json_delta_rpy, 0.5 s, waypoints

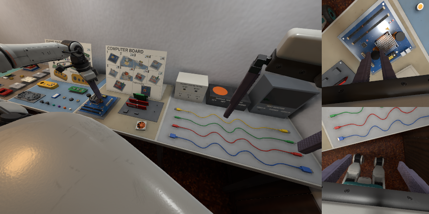R 370 -46 297, 0 0 -100, 0 -100 0, 128. L 296 652 75, 0 0 -100, 12 99 0, 23. Head 38 46. Camera 133 49 494, 54 42 -73, 61 -79 0

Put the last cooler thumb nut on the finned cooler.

{"right": {"position": {"x": 0.0, "y": -0.1, "z": 0.0}, "rotation": {"roll": 0.0, "pitch": 0.0, "yaw": -0.1}}, "left": {"position": {"x": -0.5, "y": -0.1, "z": -8.0}, "grip": 0.00}, "head": {"pan": -0.1, "tilt": 0.0}}
